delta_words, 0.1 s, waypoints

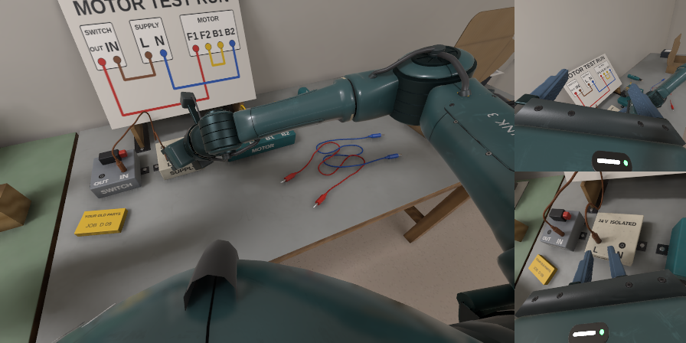R -186 366 374, -61 66 44, 66 11 75, 27. L -301 -13 205, 36 7 93, 83 43 -35, 110. Base. Head -9 49. Camera 447, 0 75 66, 100 0 0

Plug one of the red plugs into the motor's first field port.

R right 52 up 13 near 11 tipnear 16 cw 7 tipleft 5 open 2 L right 0 B500499500 E502499
